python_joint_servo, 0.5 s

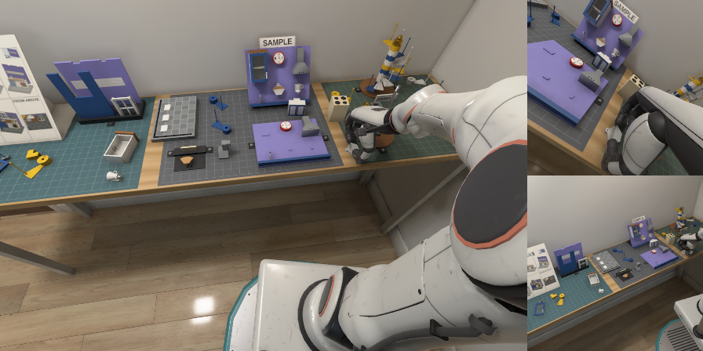R joints 21 -5 130 33 35 -75, 530 -76 9, 0 1 -100, 97 23 0, 19, tips 24 38 154, 24 93 156, 9 62 98, -14 57 88, -30 56 79. Torso joints 327. Base. Camera 12 162 581, 56 5 -83, 9 -100 0
arm.servo_j([0.358, -0.083, 2.262, 0.582, 0.613, -1.314])
arm.gripper.move(0.019)
arm.move_thumb(0.024, 0.038, 0.154)
arm.move_index(0.024, 0.093, 0.156)
arm.move_middle(0.009, 0.062, 0.098)
arm.move_ring(-0.014, 0.057, 0.088)
arm.move_little(-0.030, 0.056, 0.079)
torso.move(0.327)
base.move(0.000, 0.000, 0.000)

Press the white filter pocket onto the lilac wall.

arm.servo_j([0.353, -0.120, 2.232, 0.495, 0.669, -1.241])
arm.gripper.move(0.004)
arm.move_thumb(0.025, 0.047, 0.151)
arm.move_index(0.026, 0.085, 0.153)
arm.move_middle(0.009, 0.062, 0.090)
arm.move_ring(-0.015, 0.059, 0.080)
arm.move_little(-0.030, 0.058, 0.073)
